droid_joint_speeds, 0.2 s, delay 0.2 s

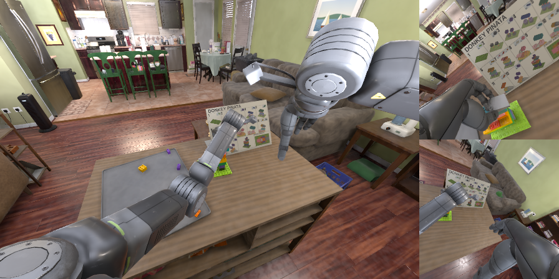R joints 114 18 -83 102 -101 96 -97, 437 6 427, 0 0 -100, 100 0 0, 96, tips 15 -12 123, 21 106 124, 4 106 125, -13 107 122, -28 104 102. L joints 55 -1 -8 61 -22 -90 47, 659 240 180, 2 -1 -100, -71 -71 -1, 15, tips 19 -31 124, 26 -71 127, 6 -51 123, -10 -43 56, -22 -42 51. Torso joints 373. Base. Camera 73 38 661, 73 35 -59, 43 -90 0

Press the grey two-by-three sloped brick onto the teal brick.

[0.00, 0.00, 0.00, 0.01, 0.00, 0.00, 0.00, 0.00, 0.000, 0.000, 0.000, 0.000, 0.000, 0.000, 0.000, 0.000, 0.000, 0.000, 0.000, 0.000, 0.000, 0.000, 0.000, 0.01, 0.00, 0.00, 0.03, 0.00, -0.03, -0.02, 0.78, 0.000, 0.011, -0.001, -0.003, -0.012, -0.002, -0.002, -0.006, 0.001, 0.000, 0.000, 0.000, 0.000, 0.000, 0.000, 0.000, 0.000, 0.000, 0.00]
